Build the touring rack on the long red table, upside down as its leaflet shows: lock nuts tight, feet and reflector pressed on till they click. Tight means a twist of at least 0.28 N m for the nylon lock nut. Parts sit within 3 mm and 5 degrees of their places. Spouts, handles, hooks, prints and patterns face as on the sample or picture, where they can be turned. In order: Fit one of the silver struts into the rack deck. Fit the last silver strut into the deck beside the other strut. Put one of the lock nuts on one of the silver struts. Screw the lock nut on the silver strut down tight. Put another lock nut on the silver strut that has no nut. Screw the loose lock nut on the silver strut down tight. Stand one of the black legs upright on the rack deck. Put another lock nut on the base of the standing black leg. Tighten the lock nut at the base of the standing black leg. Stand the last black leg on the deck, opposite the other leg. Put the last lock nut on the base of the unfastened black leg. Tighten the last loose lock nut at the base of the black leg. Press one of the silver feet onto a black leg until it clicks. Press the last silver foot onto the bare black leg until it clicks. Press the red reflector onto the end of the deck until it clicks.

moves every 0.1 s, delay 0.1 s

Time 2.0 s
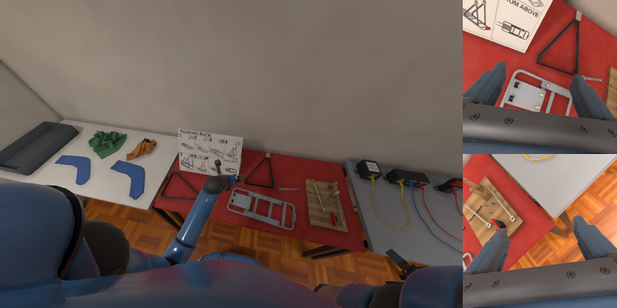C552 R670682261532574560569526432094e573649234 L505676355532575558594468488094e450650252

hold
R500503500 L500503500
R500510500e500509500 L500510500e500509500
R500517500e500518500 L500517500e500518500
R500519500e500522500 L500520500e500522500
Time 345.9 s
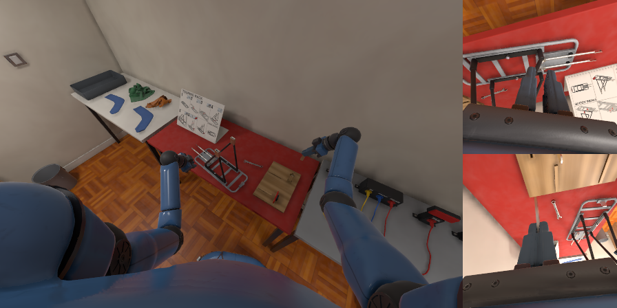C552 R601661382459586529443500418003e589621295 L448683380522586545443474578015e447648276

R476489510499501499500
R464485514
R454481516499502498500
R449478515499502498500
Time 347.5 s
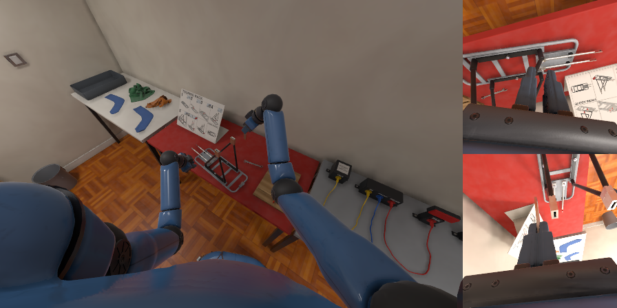C552 R516630395464587533433500426003e549617306 L448683380522586545443474578015e447648276

R467499508
R482503508
R493502506
R499500502
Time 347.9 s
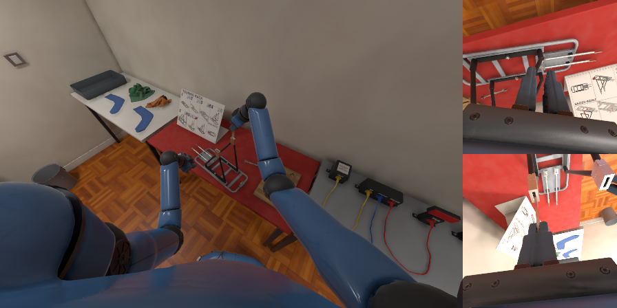C552 R503630399463586534432500426003e541612308 L448683380522586545443474578015e447648276

hold
hold
R501504500500501499500
R502508500
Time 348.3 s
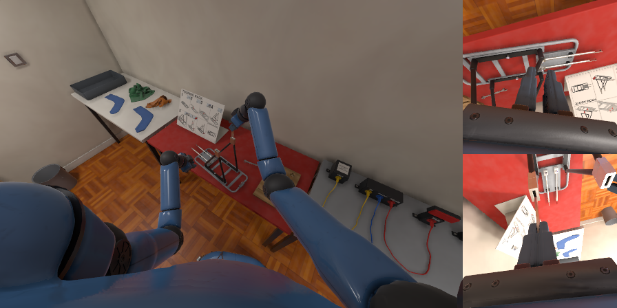C552 R503630399463586534432500427003e541612308 L448683380522586545443474578015e447648276

R501510500
R501508500
R500505499
hold
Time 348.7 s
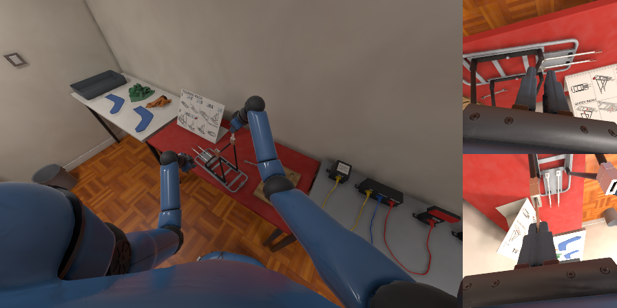C552 R504634399463586535432500427003e541614307 L448683380522586545443474578015e447648276

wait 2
R501499499499500500500
R501500499
R501504499
R501508499
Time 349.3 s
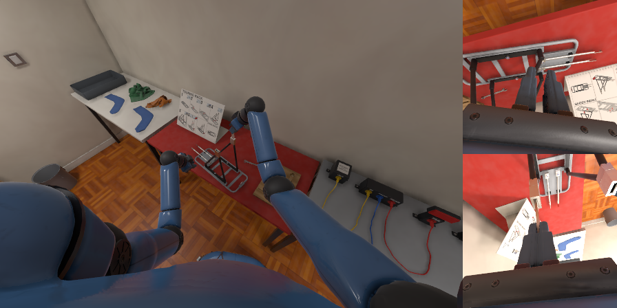C552 R504634399463586534432500427003e541614306 L448683380522586545443474578015e447648276

R501511499
R501512499
R500512500
R500511500
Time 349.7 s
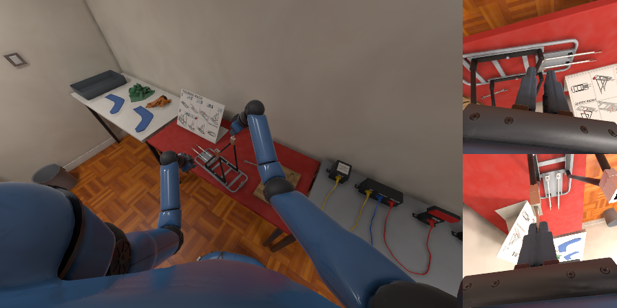C552 R504638399463586534432500427003e542616306 L448683380522586545443474578015e447648276

R500513499
R501516499
hold
hold
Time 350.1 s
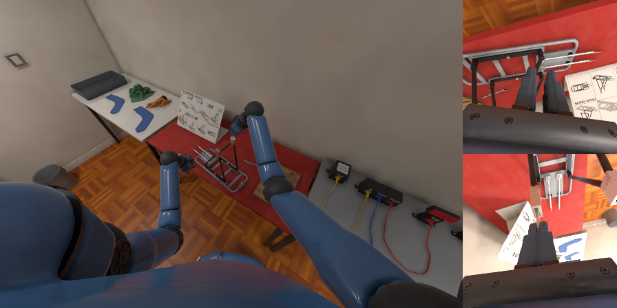C551 R504639400464586535432501427003e542615307 L448683380522586545443474578015e447648277

R500514499
R500511499
R500507499
R500503499
R501500499
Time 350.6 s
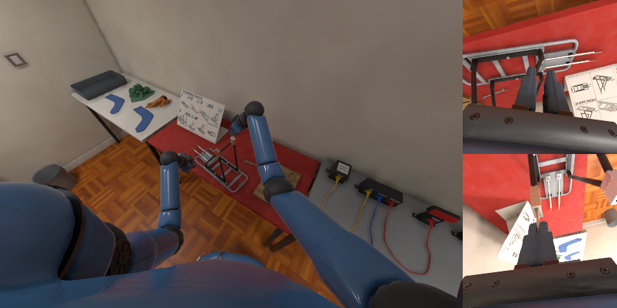C552 R504639400464586535432500427003e542616306 L448683380522586545443474578015e447648276

R501498499
R501497499
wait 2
R500498499
R500499499500500500517
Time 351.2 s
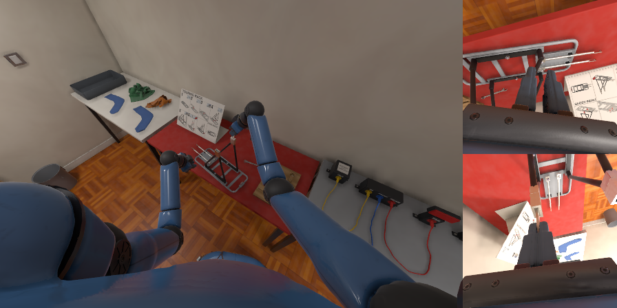C552 R504639399463587534432500427003e542616305 L448683380522586545443474578015e447648276

hold
hold
hold
hold
R500501500
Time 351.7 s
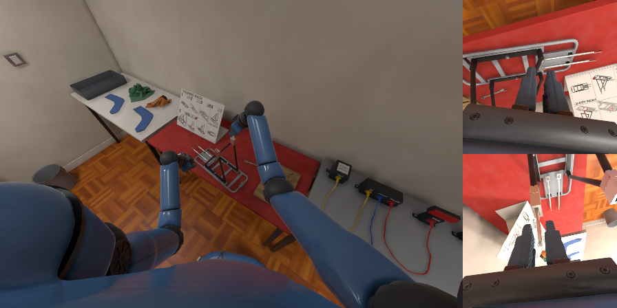C552 R504639399463586534432500427020e542616306 L448683380522586545443474578015e447648276

R501500499
R506498495
R512497490
R519498486
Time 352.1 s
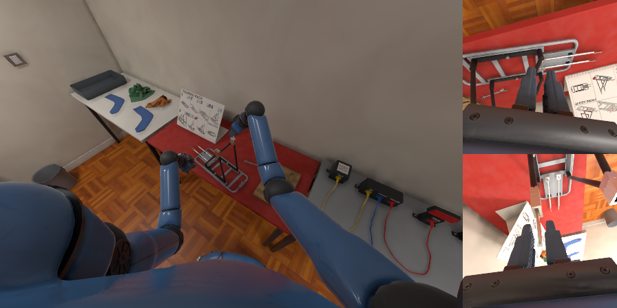C552 R506638398463587534432500427020e543618304 L448683380522586545443474578015e447648276

R527502484500499499494
R539513489499498499500
R549525496498496500500
R553532499499495501500
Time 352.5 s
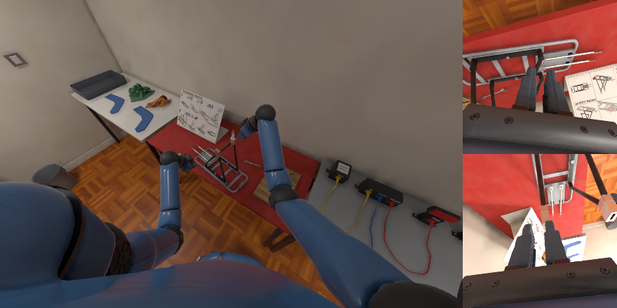C552 R520642393463587533433500426014e551623301 L448683380522586545443474578015e447648276

R554535498499495501500
R554535496499496501500
R553535493500497502500
R553535490501497503500
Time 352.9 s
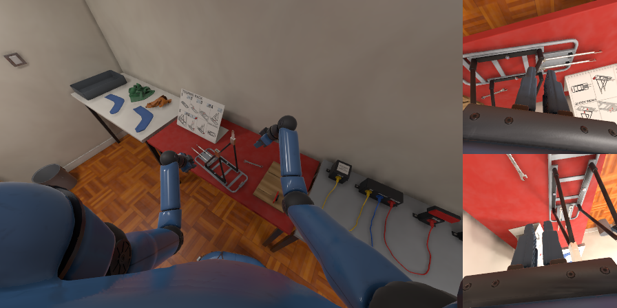C552 R540655391460587529438498421014e560626297 L447683379522587545443474578015e447648276

R552535488502497503500
R551534485502497503500
R551534482503498503500
R550534478503499504500
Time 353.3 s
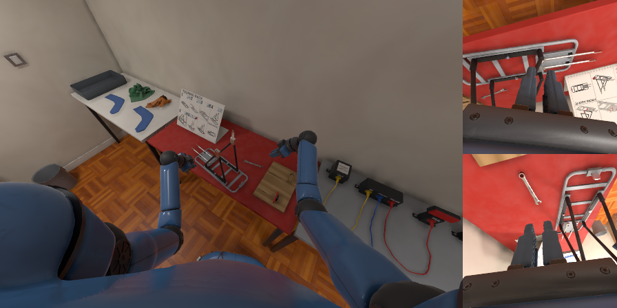C552 R563670386454584529442497418014e571630292 L448683380522586545443474578015e447648276

R547533476504500504500
R543531475504500503500
R538527476504500503500
R527520481504501502500
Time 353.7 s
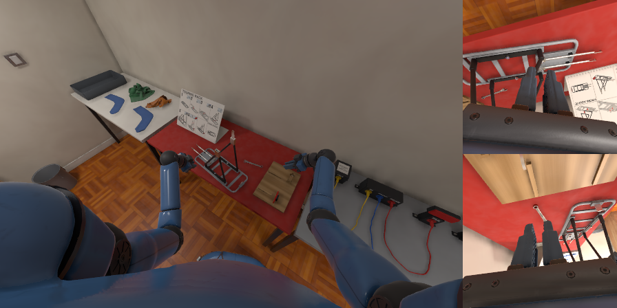C552 R584685376449579533443498418014e580633284 L448683380522586545443474578015e447648276

R517512488503501501500
R507505494
R501501499
R500500500
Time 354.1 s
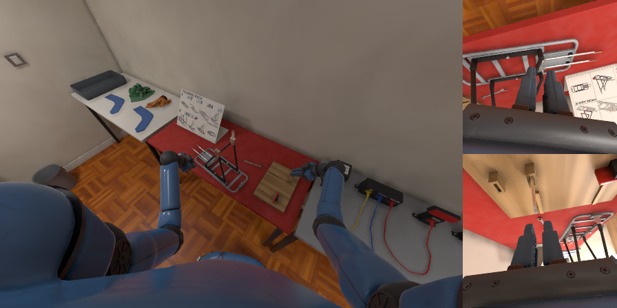C552 R592691370447577537443500418014e583635280 L448683380522586545443474578015e447648276

hold
hold
hold
R500504500
R500509501
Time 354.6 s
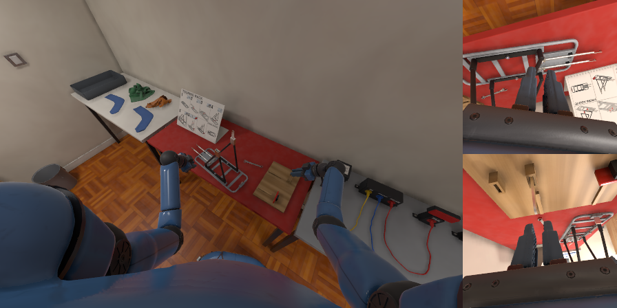C552 R592691370448577537443500418014e583634280 L448683380522586545443474578015e447648276

R500515501
R500519501
R500519500
R500517500
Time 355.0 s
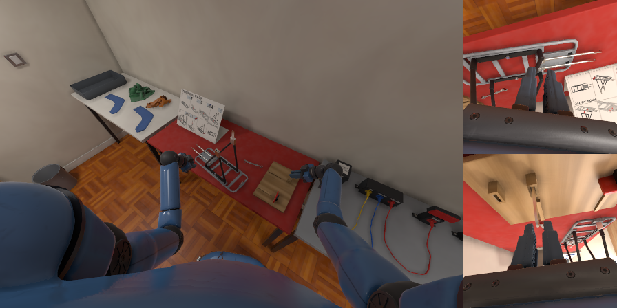C552 R593698370447577537443500418014e584633282 L448683380522586545443474578015e447648276

R500513500
R500508500500500500486
hold
hold
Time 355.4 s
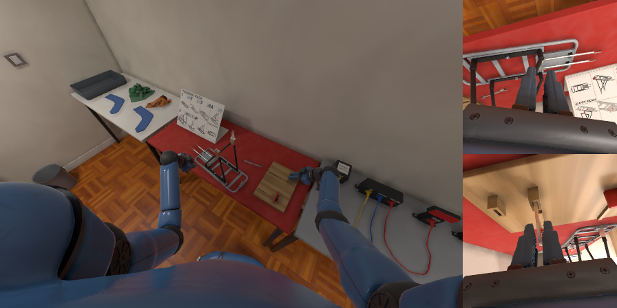C552 R592704370447577537443500418014e585631284 L448683380522586545443474578015e447648276

hold
R500500499
hold
hold
hold
